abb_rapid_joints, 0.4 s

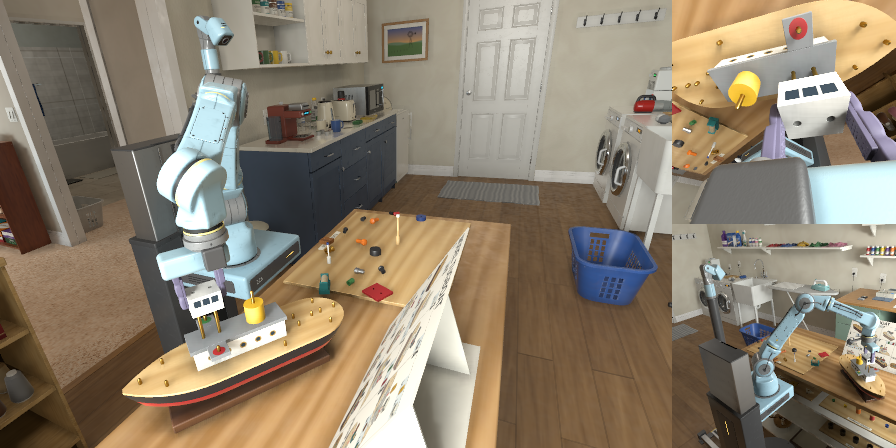R joints 35 33 -26 83 -7 79 -51, 410 -430 1052, 1 1 -100, -58 -82 -1, 51. Torso joints 506. Base. Camera 840 -836 1390, -40 83 -39, 91 41 -6
MoveAbsJ [34.7,33.4,-26.1,83.3,-6.7,79.2,-50.6], vmax, fine, tool0;
g_MoveTo 50.6;
Set_torso [506.2];
Set_base [0.0,0.0,0.0];

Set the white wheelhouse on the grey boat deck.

MoveAbsJ [34.8,34.0,-25.9,83.6,-6.5,78.5,-50.7], vmax, fine, tool0;
g_MoveTo 41.0;
Set_base [0.0,-0.1,0.0];
